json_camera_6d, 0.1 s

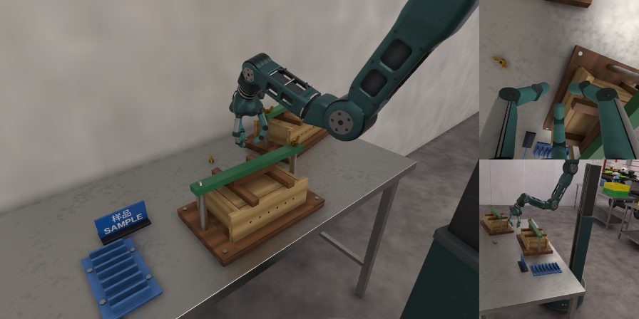R 23 -61 937, 3 87 50, 45 43 -78, 37, tips 0 -27 152, 23 14 152, -23 13 151. Base. Camera 573, -2 -86 -51
{"arm": {"position": [0.023, -0.061, 0.937], "rotation": [0.891, -0.253, 0.377, 0.452, 0.433, -0.780], "gripper": 0.037, "thumb": [0.000, -0.027, 0.152], "index": [0.023, 0.014, 0.152], "middle": [-0.023, 0.013, 0.151]}, "base": [0.000, 0.000, 0.000]}

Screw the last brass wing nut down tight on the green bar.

{"arm": {"position": [0.014, -0.056, 0.940], "rotation": [0.884, -0.250, 0.396, 0.468, 0.442, -0.766], "gripper": 0.041, "thumb": [0.000, -0.029, 0.153], "index": [0.025, 0.015, 0.152], "middle": [-0.025, 0.014, 0.152]}, "base": [0.000, 0.000, 0.000]}
